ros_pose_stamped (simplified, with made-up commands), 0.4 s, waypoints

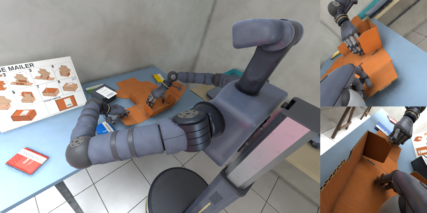R 508 -49 14, 2 2 -100, 3 100 2, 96, tips 15 -11 123, 21 105 124, 4 111 124, -13 107 121, -28 103 103. L 498 232 15, 1 -18 -98, -5 98 -18, 22, tips 17 -21 106, 17 -73 107, 6 -44 75, -10 -40 66, -22 -39 59. Base. Camera -70 521 703, 52 -55 -65, -62 -77 15
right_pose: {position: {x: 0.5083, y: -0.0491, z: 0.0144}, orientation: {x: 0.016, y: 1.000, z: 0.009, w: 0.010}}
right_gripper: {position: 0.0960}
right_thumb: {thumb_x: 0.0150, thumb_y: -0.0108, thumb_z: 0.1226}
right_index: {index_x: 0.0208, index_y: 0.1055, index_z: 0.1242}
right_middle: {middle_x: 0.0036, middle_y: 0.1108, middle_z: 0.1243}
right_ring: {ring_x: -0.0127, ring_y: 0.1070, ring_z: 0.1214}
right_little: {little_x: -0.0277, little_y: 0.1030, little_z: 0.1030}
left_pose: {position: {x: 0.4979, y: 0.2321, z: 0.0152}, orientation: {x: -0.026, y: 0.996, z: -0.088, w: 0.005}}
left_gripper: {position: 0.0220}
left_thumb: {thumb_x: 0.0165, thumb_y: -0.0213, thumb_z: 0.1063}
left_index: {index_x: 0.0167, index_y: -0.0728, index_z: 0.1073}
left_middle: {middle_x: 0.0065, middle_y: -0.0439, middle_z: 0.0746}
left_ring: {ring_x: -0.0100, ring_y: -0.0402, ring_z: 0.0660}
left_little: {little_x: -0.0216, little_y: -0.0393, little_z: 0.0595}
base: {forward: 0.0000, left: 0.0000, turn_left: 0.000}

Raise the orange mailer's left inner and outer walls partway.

right_pose: {position: {x: 0.5062, y: -0.0551, z: -0.0057}, orientation: {x: 0.017, y: 1.000, z: -0.002, w: 0.000}}
right_gripper: {position: 0.0888}
right_thumb: {thumb_x: 0.0180, thumb_y: -0.0085, thumb_z: 0.1235}
right_index: {index_x: 0.0209, index_y: 0.1055, index_z: 0.1242}
right_middle: {middle_x: 0.0041, middle_y: 0.0962, middle_z: 0.1272}
right_ring: {ring_x: -0.0128, ring_y: 0.1066, ring_z: 0.1216}
right_little: {little_x: -0.0280, little_y: 0.1040, little_z: 0.1024}
left_pose: {position: {x: 0.5008, y: 0.2123, z: 0.0064}, orientation: {x: -0.026, y: 0.995, z: -0.093, w: 0.004}}
left_gripper: {position: 0.0219}
left_thumb: {thumb_x: 0.0162, thumb_y: -0.0210, thumb_z: 0.1058}
left_index: {index_x: 0.0165, index_y: -0.0722, index_z: 0.1074}
left_middle: {middle_x: 0.0065, middle_y: -0.0434, middle_z: 0.0743}
left_ring: {ring_x: -0.0101, ring_y: -0.0406, ring_z: 0.0661}
left_little: {little_x: -0.0213, little_y: -0.0389, little_z: 0.0595}
